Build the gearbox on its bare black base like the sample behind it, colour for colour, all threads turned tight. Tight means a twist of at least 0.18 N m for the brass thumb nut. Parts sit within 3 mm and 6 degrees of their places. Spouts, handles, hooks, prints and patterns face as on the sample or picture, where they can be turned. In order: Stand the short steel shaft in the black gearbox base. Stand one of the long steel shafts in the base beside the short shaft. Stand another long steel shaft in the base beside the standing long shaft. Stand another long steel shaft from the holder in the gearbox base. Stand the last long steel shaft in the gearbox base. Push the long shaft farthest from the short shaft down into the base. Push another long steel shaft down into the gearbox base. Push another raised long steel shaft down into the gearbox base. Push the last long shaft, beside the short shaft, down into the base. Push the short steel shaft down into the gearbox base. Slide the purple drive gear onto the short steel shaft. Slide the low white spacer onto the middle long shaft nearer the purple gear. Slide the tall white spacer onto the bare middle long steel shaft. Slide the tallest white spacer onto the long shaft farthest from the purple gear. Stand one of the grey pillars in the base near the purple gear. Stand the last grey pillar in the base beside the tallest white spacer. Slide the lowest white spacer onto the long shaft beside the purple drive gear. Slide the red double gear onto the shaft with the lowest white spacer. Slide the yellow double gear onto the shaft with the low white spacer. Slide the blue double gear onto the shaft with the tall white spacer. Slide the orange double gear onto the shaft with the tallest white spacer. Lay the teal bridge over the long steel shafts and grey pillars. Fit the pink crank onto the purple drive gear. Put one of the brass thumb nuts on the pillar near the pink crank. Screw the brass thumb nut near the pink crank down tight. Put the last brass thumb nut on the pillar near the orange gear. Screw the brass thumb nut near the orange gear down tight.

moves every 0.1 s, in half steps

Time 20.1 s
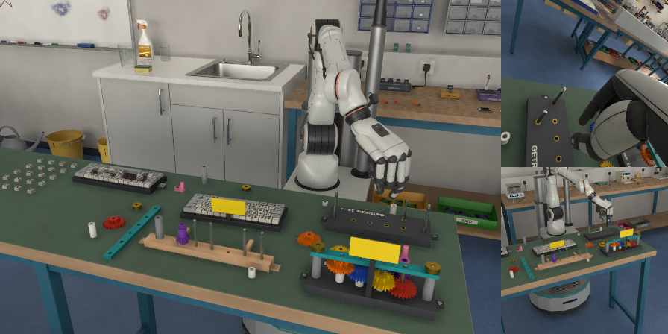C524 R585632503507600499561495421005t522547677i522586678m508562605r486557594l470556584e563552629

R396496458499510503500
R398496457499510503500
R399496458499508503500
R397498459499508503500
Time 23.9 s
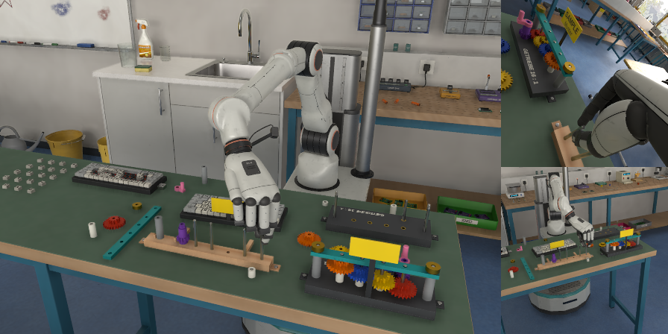C524 R507643469502600496539495408000t522552677i523581678m508562605r486557594l469555585e540563588

Rt500505500i500495500
Rt500502499i500498499
R499498503t501504498i501496498m500500497r500500497l501500498
Rm501500495r500500496l501501496
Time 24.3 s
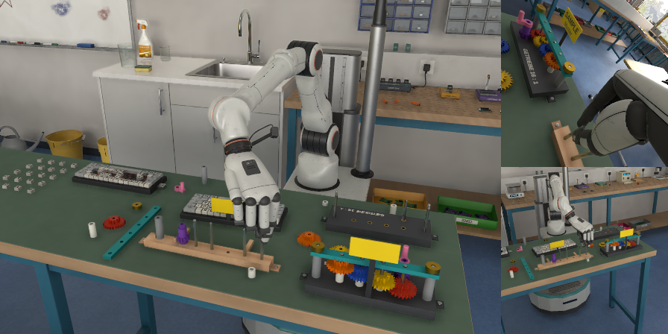C524 R507643469502600496539495408000t521554677i523579678m508562605r486557593l470555584e540563588

Rt500506499i501494499r500500496
Rm500500495r500501496l500501497
hold
hold
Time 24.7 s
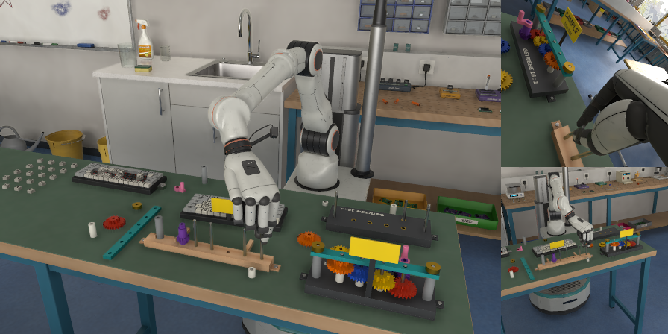C524 R507643469502600496539495408000t521554677i523579679m509562598r486558588l470557580e540563588

Rm500500499r500501498l501500498
hold
R501496502t501507498i501493498
R501484502t501512496i501489496m500500499r500500499l500500499
R502468504t502516494i503485494m500500496r499501497l500501498
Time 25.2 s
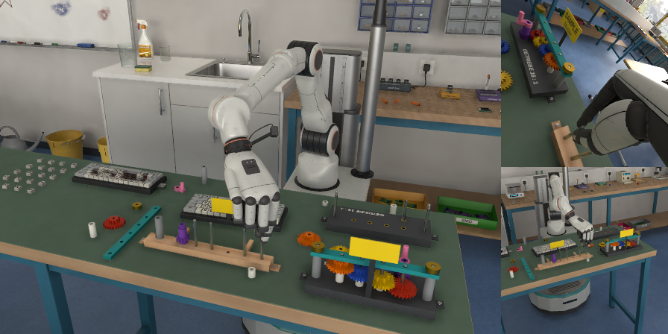C524 R507642469502600496539495408000t521554677i523578679m509563597r486558586l470557578e540563588

R510448506500498500500i503485494r499501496l500501497
R522438509t502516495m500500496r500501496l500501497
R554450520500498500500m500501496r500501497l500501497
R587470531500496500500r500501497
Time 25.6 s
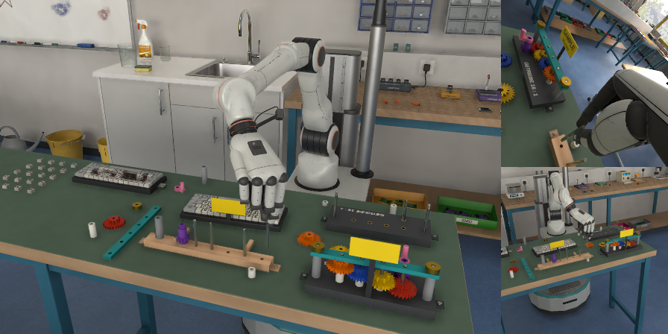C524 R512631471502600495540495409000t521555677i524578678m509563592r486559581l469559574e544560593

R604486535500496500500
R605492537500496500500
R604494538500494500500
R603494536
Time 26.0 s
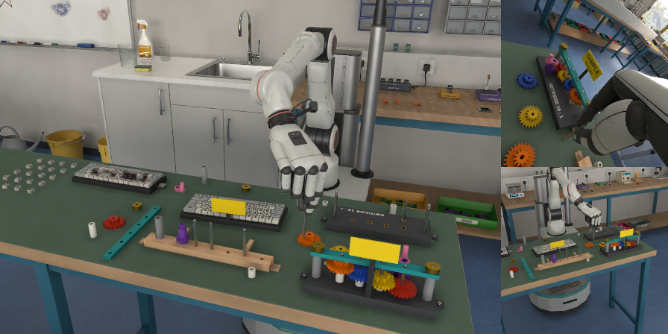C524 R535629479501600495544495410000t521555677i524578678m509564590r486560580l469559573e554555605

R605494537501496497500
R604494538501494497500m500500499r500501499
R602494539501494497500
R604494538502494499500
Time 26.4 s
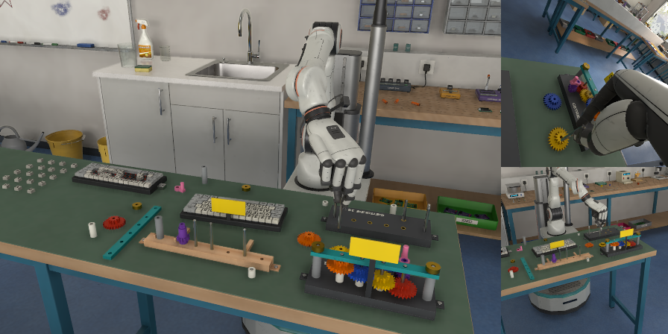C524 R558628487502600495546495412000t521555677i524578678m509564590r486561580l469559573e561552617

R603494536
R603494536501496497500
R603494536499494498500t504515495m500500499
R601494537499494498500
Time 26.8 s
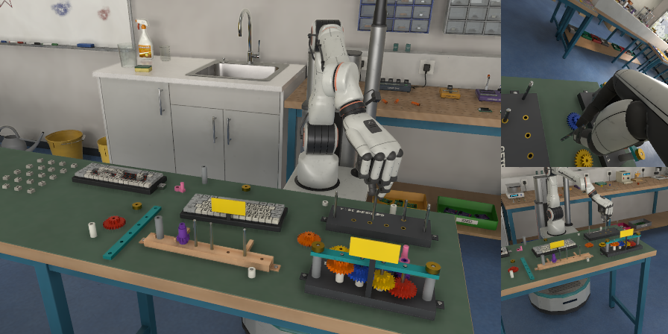C524 R581627494501600495549495413000t521555677i524578678m509564589r486561579l469559573e563552627

R596498535501496497500
R587506531501496497500
R563516523
R536524514
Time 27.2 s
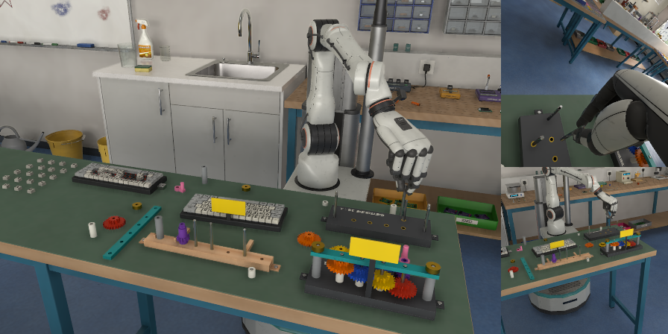C524 R600629501501600496552496415000t521555677i524578678m509564589r486561579l469559573e562552631

R516518505
hold
hold
hold
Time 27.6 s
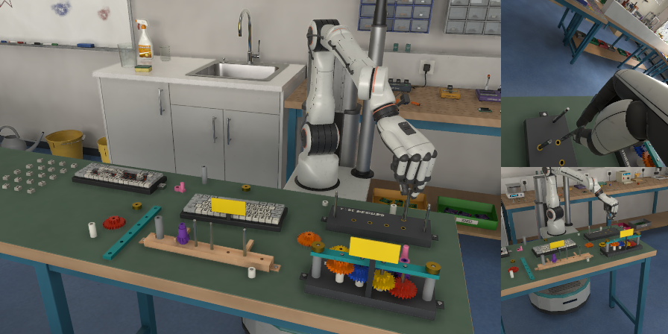C524 R602631501502600496552495415000t521555677i524578678m509564589r486561579l469559573e561552631

hold
hold
R496500502
hold
R496498502
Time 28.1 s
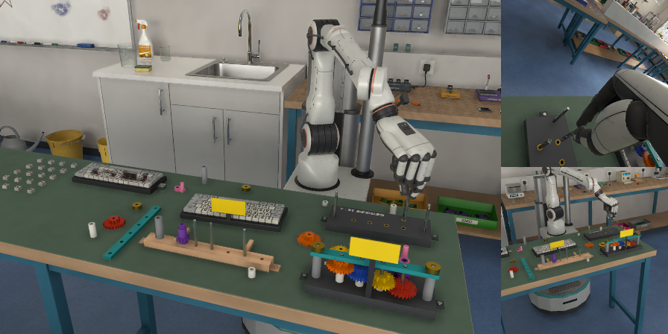C524 R602631501502600496552495415000t521555677i524578678m509564589r486561579l469559573e562552631

hold
hold
R498520501498498501500
R499540498
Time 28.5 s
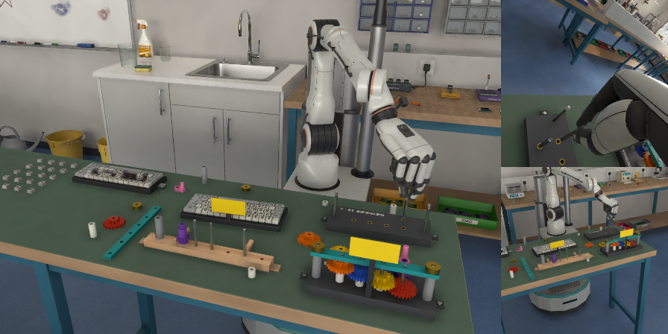C524 R602634501502600495553495415000t521555677i524578678m509564589r486561579l469559573e562552631

R500532500498500501500
hold
Rt505516495
hold
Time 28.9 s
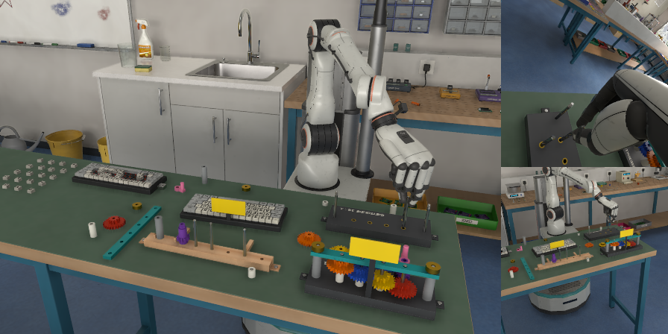C524 R602637501501600494552494415000t522555677i524578678m509564589r486561579l469559573e562552630

R498500501
R498506501
R498514501
hold
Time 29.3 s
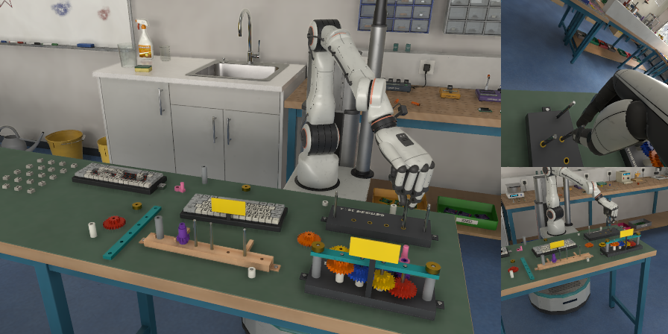C524 R602639501502600495552494415000t522555677i524578678m509564589r486561579l469559573e562552630

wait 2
Rt503512496i501489496
Rt501504499i500496499
Rt500499500i500501500
Rt500499500
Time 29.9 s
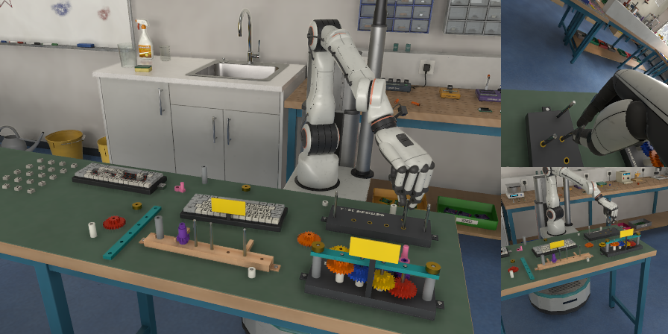C524 R602639501502600494552494415000t522553677i523580679m509564589r486561579l469559573e562552630

Rt500498500i500502500
Rt501498500i500502500
Rt500494500i499506500m500499502r500499502l500499502
Rm500500503r500496504l501498505
Rm500498510r500498508l501499504
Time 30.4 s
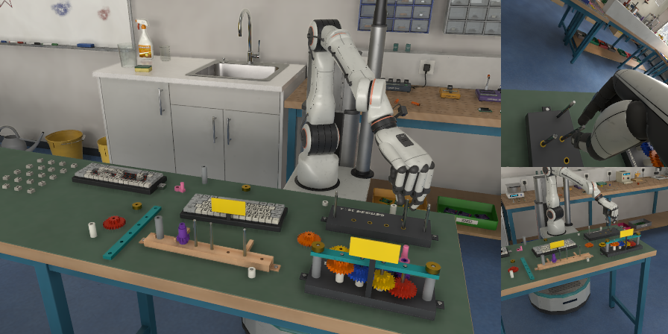C524 R602639501502600494552494415006t522547677i523585678m509563592r486558583l469557576e562552630

Ri499501500m500499506r500499506l501498507
Rm500499510r500500504
Rm500500507r500500503l501499506
R499496503m500500507r500500503l501500503
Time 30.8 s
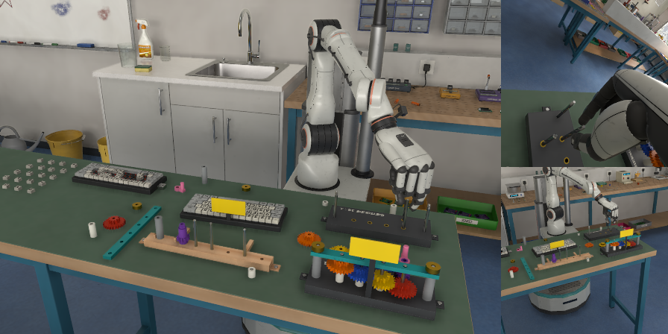C524 R602639501502600494552494415006t522547677i522586678m509562603r486558589l470556583e562552630

R499476503r500500503l501500502
R496452500r500500503
R473442495500502500500r500500503
R447448488
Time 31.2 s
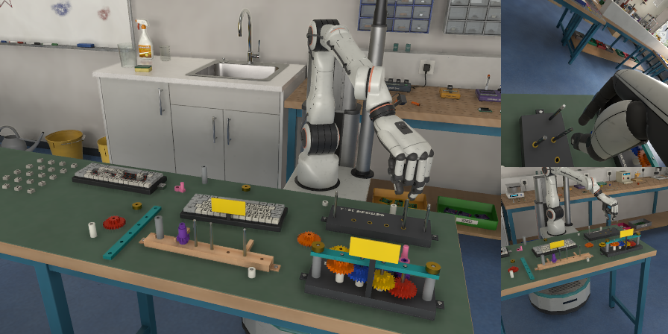C524 R598629500501600494552494415006t522547677i522586678m509562605r486557593l470556584e562552632

R421468481502502499500
R405490475502504499500
R399502472
R400504474501504502500
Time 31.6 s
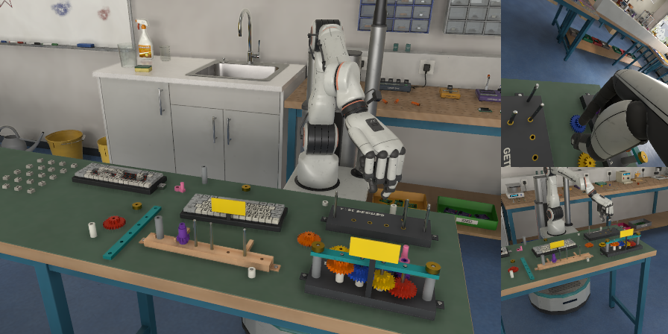C524 R578627494502600495550494414006t522547677i522586678m509562605r486557594l470556584e563552628

R400504474501506502500
R398502475
R398502475500504500500
R398502475500504500500
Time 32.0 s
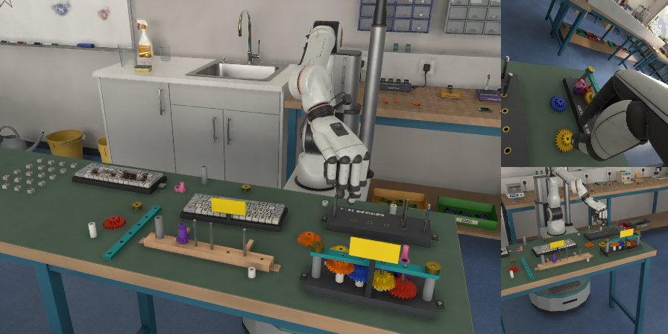C524 R556628488503600495547494412006t522547677i522586678m509562605r486557594l470556584e561552619

R401504475501504502500
R400504474501506502500
R400504474
R403502475499504503500
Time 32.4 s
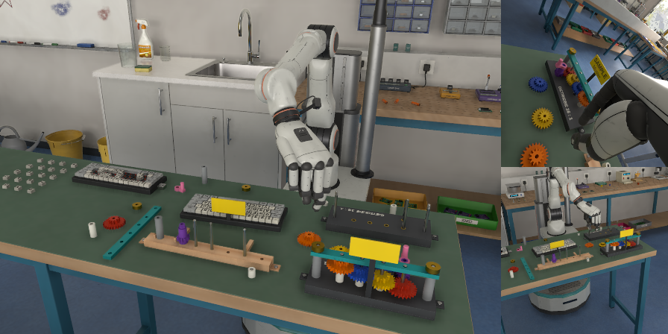C524 R534629482503600496545495411006t522547677i522586678m509562605r486557594l470556584e555554609

R400502474499504503500
R401502475500504500500
R401502475500504500500
R404502476499504503500
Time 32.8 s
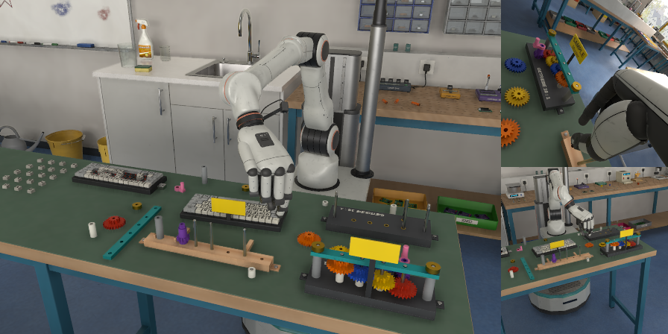C524 R512630476503600496542495409006t522547677i522586678m509562605r486557594l470556584e546558597

R409506478499504503500
R420514479498504501500
R445522487
R467526492499502503500
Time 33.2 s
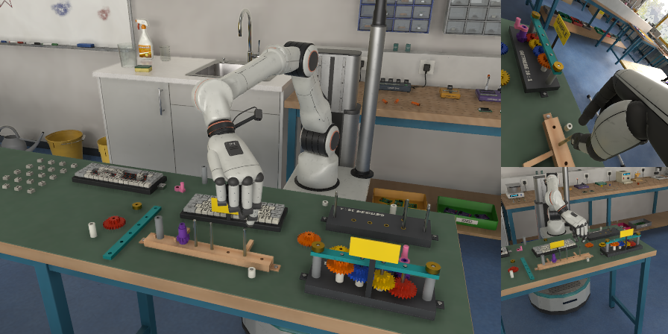C524 R497634472503600496540495409006t522547677i522586678m509562605r486557594l470556584e537564589

R487516497
R498504501
hold
hold
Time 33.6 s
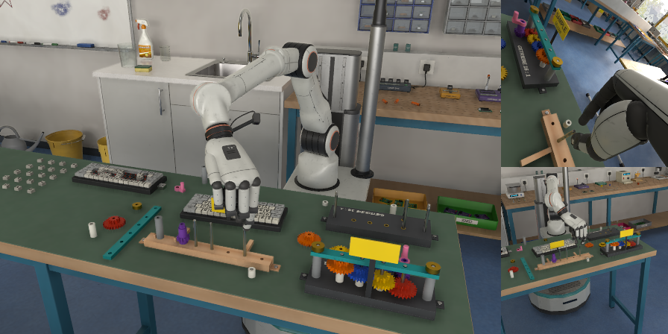C524 R496635472502600495540495408006t522547677i522586678m509562605r486557594l470556584e536564588

hold
hold
R504498503
hold
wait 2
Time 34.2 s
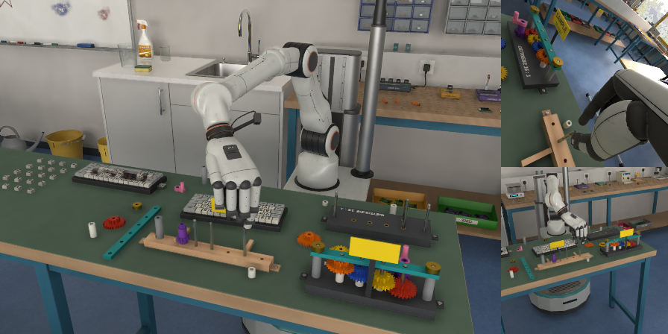C524 R496635472502600495540495408006t522547677i522586678m509562605r486557594l470556584e536564588

R503518501
R503534501502502499500
R503536501
R501526502
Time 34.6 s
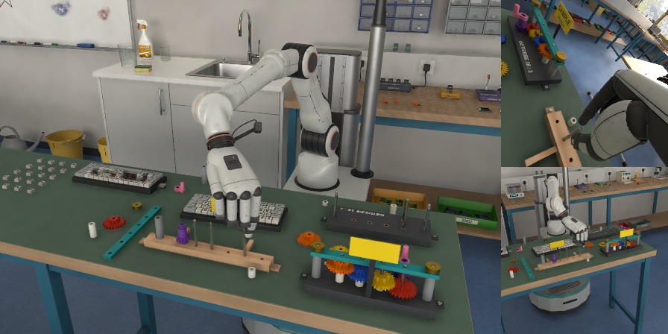C524 R497642472502600496539496408006t522547677i522586678m509562605r486557594l470556584e536565588

R501514502
hold
hold
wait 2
R500498504497498499500t500506500i501494500
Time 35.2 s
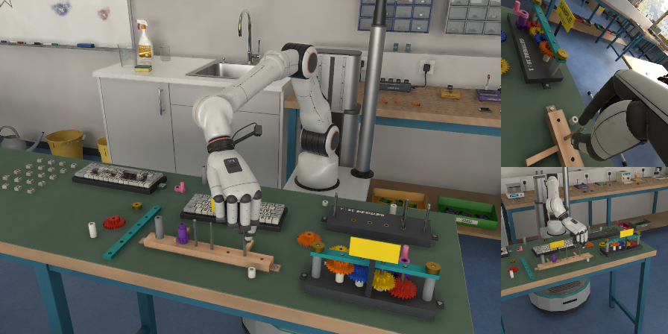C524 R497643472502600496539496408006t522547677i522586678m509562605r486557594l470556584e536565588

hold
R500498504t500506500i501494500
Rt500506500i501494500
Rt500506500i501494500
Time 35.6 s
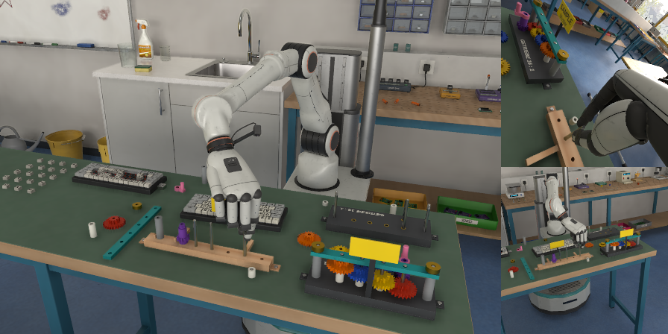C524 R497643472503600495540494408000t522553677i523580679m509562605r486557594l470556584e536564588

Rt500504498i500496498m500500499r500500499
Ri500495498m500500496r500500496l500501497
Ri500496498m500499495l500500496
Rm500500495r499500496l500500496
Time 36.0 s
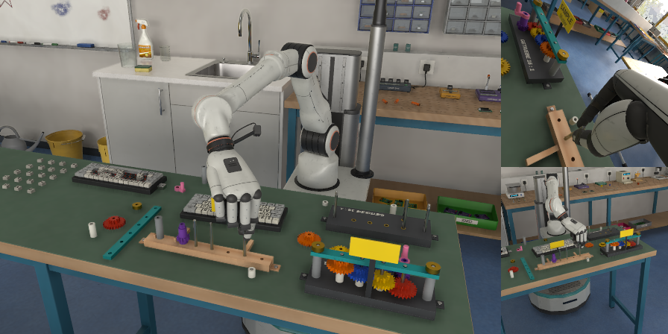C524 R497643472503600495540494408000t521553677i523579679m509562603r486557591l470556582e536565588

Rm500500496r499501496l500501497
hold
hold
R499484503t501508498i501493498m500501499
